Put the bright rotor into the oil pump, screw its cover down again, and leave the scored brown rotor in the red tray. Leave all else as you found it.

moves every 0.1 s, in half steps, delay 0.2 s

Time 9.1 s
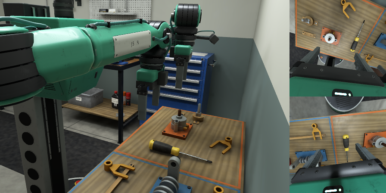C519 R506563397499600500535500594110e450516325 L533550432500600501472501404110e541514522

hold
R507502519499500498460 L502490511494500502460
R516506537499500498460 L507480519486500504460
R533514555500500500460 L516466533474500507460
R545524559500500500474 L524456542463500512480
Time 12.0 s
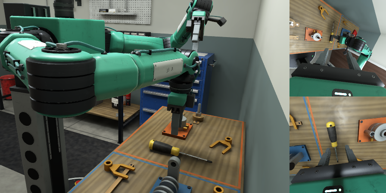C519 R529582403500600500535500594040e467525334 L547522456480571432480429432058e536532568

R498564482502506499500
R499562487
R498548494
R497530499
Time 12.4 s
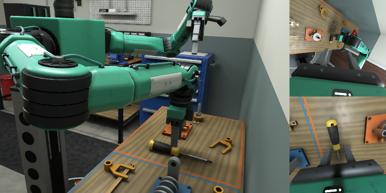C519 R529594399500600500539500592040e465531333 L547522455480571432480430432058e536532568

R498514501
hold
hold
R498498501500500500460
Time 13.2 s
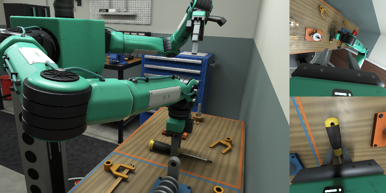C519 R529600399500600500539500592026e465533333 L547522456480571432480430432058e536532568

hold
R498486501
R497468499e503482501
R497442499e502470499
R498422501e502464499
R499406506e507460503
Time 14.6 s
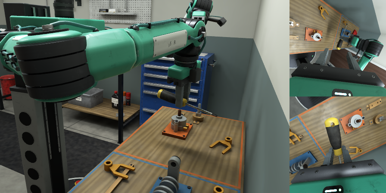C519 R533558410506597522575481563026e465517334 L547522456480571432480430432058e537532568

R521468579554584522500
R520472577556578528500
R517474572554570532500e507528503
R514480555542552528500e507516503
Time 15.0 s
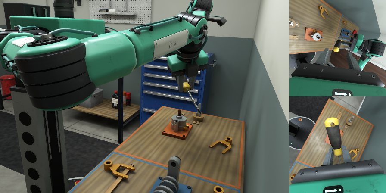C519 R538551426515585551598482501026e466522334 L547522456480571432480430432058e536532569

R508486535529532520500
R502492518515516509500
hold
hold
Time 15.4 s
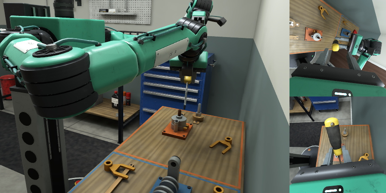C519 R541548434519574565596500472026e467524334 L547522456480571432480429432058e536532569

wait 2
L494508494
L488520489
L482538476
R498498501 L478552465
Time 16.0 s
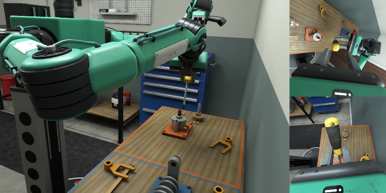C519 R541548434519574565596500471026e466524334 L546523455480571432480429432058e536533568

L477560453
L478556450
L480550453
L484540460
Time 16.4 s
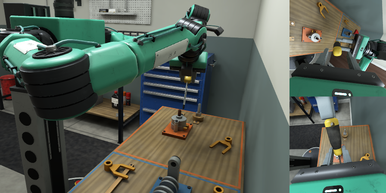C519 R541548434519574565596500471026e467524334 L542534447480571432480430432058e537538564

L489526476
L494512487
L497504495
L497500499
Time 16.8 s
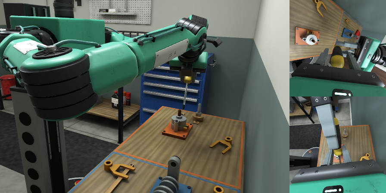C519 R541548434519574565596500471026e467524334 L540542440480571432480430432058e538541560

hold
L498498501500500500460
L498498501500500500460
L498498501500500500460
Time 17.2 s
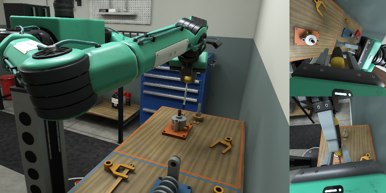C519 R541548434519574565596500471026e467524334 L540542439480571432480430432058e538542560

L498498501498500501470
hold
hold
hold
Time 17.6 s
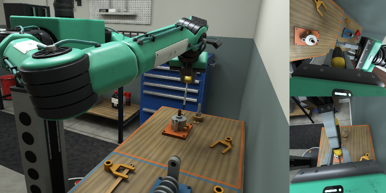C519 R541548434520574565596500471026e467524334 L540542439480571432480429432029e538542560

hold
R497498502500500500526
hold
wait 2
R497492495
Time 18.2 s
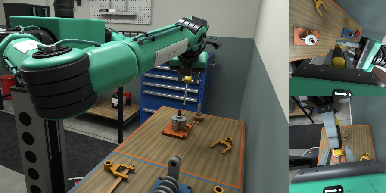C519 R541548434520574564596500471052e467524334 L540542439480571432480429432029e538542560

R493482485
R488466470
R482448452498502501500
R469448439499514510500 L495496503502504496500
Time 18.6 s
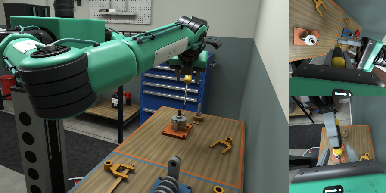C519 R540546432519574565596500471052e465523333 L540542439480570432480429432029e538542560

R454468432498530523500 L494494509508508490500
R435500427496552535500e426472462 L491494515516514480500
R421528427497572547500e408478456 L488494522525522472500
R411544424498586553500e402482461 L484496524534532467500
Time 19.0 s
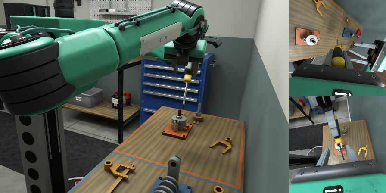C519 R533538419521577561590509457052e452518326 L540542440480574436475433431029e539539559

R410550425497592552500 L482498521537536465500
R411550426498594546500 L483506511541540467500
R413548430500592540500 L482514495543542470500
R426538440501578532500 L482520476542542473500
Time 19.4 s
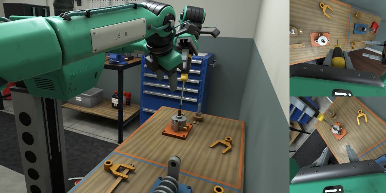C519 R515547403525585545540534415052e430516318 L537542445488591459445460427029e541527550

R447526458502558522500 L482524460540540477500e503446396
R469516477501534513500 L484522460534534483500e496438408
R489506493499514506500 L490516473524524489500e493450433
L495510489513514494500e495478463
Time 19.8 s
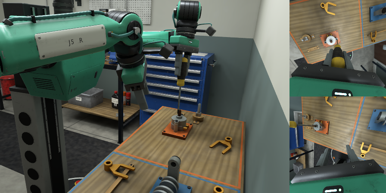C519 R501554392528590534486538409052e416518315 L533547438497600491420492440029e542515530

L497504499e498494482
Le500500496
R497498502
hold
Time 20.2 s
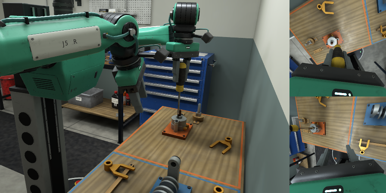C519 R501555391527591532483537409052e416517315 L533549436500600500415500447029e542512526

L498500501501500502500
L498508504500500504500
L499512506502500506500
L500510504
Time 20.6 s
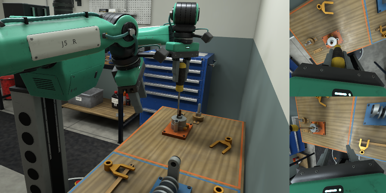C519 R500555391527591532483537409052e415518315 L532549435499600500415500447029e542513526

L499510503
L498512501
L497510502500474500500
L497508502500426500500
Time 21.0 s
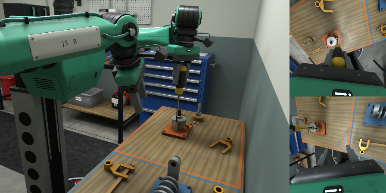C519 R501555391527591532483537409052e415518315 L533552436497600501415498447029e542514526

L498506501498390501500
L498506501499376503500
L498504501499374503500
L498504501498376501500
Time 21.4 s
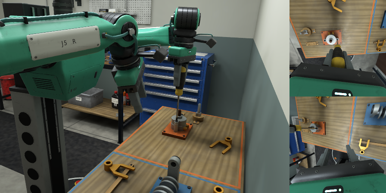C519 R500555391527591532483537409052e416518315 L533552436498600500456499410029e542513527

L499502503498376501500e499488510
L499502503498374501500
L499502503499374503500
L499502503501374502500
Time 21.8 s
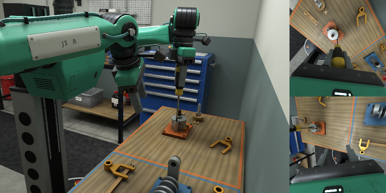C519 R500555391527591532483537409052e416518315 L533552435499600497542498409029e542510529

L499502503501374502500
L498502504500374500500e496478498
L498502504500374500500
L498502504498374501500
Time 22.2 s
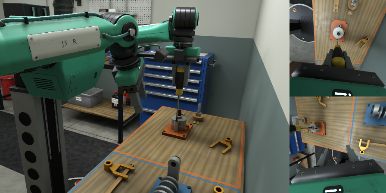C519 R500555391527591532483537409052e415518315 L533552435501600497597498477029e541506529

L499502503499374503500
L499502503499374503500
L498502504501374502500
L498502504501374502500
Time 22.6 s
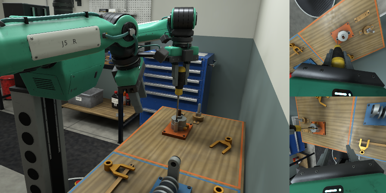C519 R500555391527591532483537409052e416518315 L533552435503600499579498562029e540502528

L496502505501374502500e494478494
L496502505499374503500
L495502503499372503500
L497502502501372502500
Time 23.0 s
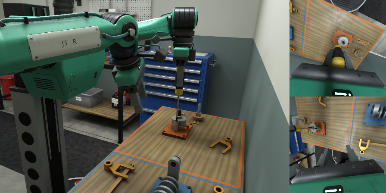C519 R500555391527591532483537409052e416518315 L533552436503600501501498600029e539497528

L497502502501400502500
L497502502501448502500
hold
hold
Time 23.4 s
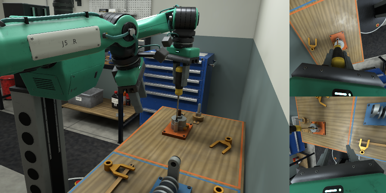C519 R500555391527591532483537409052e416518315 L533552436501600503431499573029e538494527

hold
L498492504498496501500
L498484504498502501500
L498484504500544500500
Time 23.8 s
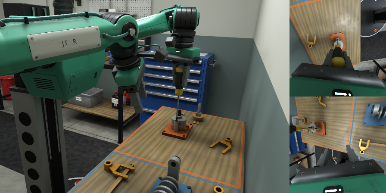C519 R501555391527591532483537409052e416518315 L533552436501600503429499570029e538494527

L497492502500592500500
L498498501500618500500
L501498502500624500500
L499498503499624498500e506518501
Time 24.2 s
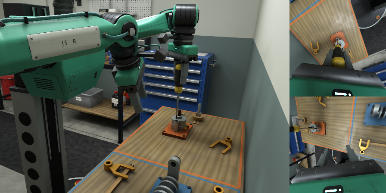C519 R500555391527591532483537409052e415518315 L533550436502600502475498597029e539496527

L498496504499626498500
L498496501499626498500
L498498501500624500500
L499498503499624498500
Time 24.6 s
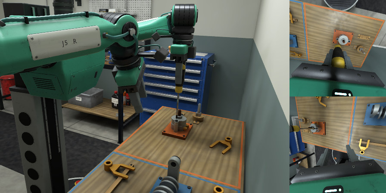C519 R500555391527591532483537409052e415517315 L533550436503600500560498580029e540500528

L499500503499624498500
L498498504500624500500
L497498502500624500500
L497498502499624498500
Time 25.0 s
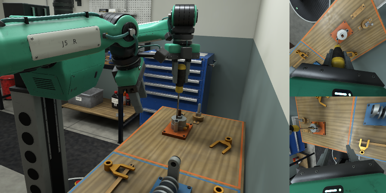C519 R500555391527591532483537409052e415517315 L533550435502600498600498503029e541505529

L498498501499624498500
L497498502500624500500e501514494
L498498504500624500500
L498498504499624498500
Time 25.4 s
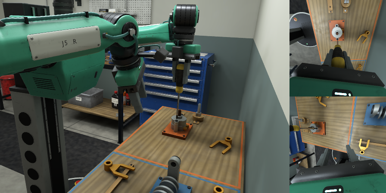C519 R500555391527591532483537409052e415518315 L533550435499600497565498424029e541509528

L498498504499624498500
L498500504501626497500
L499500503502624499500
L498500501500624500500e499498491
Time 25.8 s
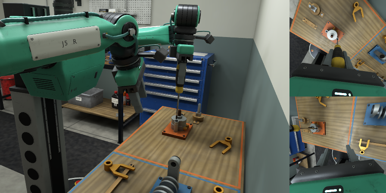C519 R501555391527591532483537409052e415518315 L533550436498600498480498402029e542513527

L498502504500616500500e497478499
L498506504499574498500
L498512504499522498500
L499510503500460500500
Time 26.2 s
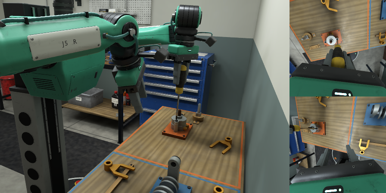C519 R500555391527591532483537409052e416518315 L533551436497600501418498442029e541511527

L498504501499412503500
L498502501499384503500
L497502502498378501500e499488510
L497502502498374501500
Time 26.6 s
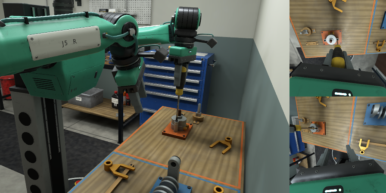C519 R500555391527591532483537409052e416518315 L533552436497600500456499410029e541510527

L498502501498374501500
L500502500499372503500
L500502500499372503500e497480502
L498502501498372501500
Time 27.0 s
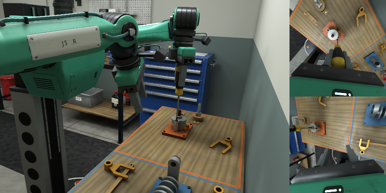C519 R500555391527591532483537409052e415518315 L533552435499600498542498409029e541506529

L499502503498372501500
L499502503498374501500
L499502503498374501500
L499502503500374500500
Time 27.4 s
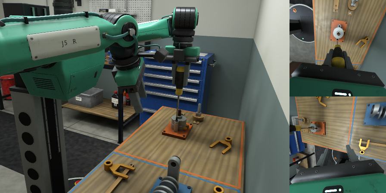C519 R500555391527591532483537409052e415517315 L533552435501600497597498477029e540502529

L499502503500374500500e493474493
L498502504500374500500
L498502504500372500500
L498502504501374502500
